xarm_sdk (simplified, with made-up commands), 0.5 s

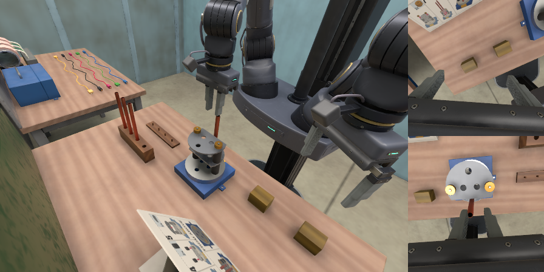R 409 8 260, 0 0 -100, 22 -98 0, 28. L 364 324 282, 1 0 -100, -34 -94 0, 110. Base. Camera 694 397 552, -43 -64 -64, -86 52 5
right.set_servo_cartesian([408.6, 8.2, 259.8, -180.0, -0.1, 12.8])
right.set_gripper_position(213)
left.set_servo_cartesian([364.4, 324.0, 281.8, 179.9, -0.3, -20.1])
left.set_gripper_position(849)
base.move(0.0, 0.0, 0.0)

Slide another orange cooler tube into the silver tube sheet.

right.set_servo_cartesian([490.1, -77.9, 267.9, -180.0, 0.1, 12.7])
left.set_servo_cartesian([365.2, 323.4, 281.6, 179.9, -0.3, -20.1])
base.move(-0.1, 0.0, 0.0)
